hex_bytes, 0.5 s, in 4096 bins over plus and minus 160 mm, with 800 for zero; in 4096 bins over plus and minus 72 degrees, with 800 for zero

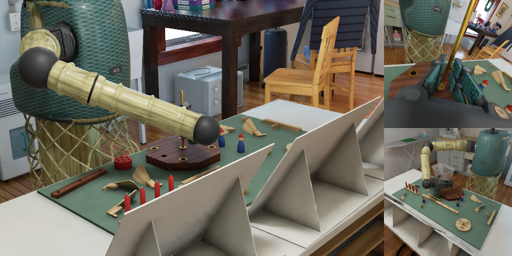R -37 582 1641, -28 26 93, 96 0 29, 18. Base. Camera 702, -1 34 94, 100 2 0

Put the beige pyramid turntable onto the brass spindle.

7A5B0C641741777870D5B800800800
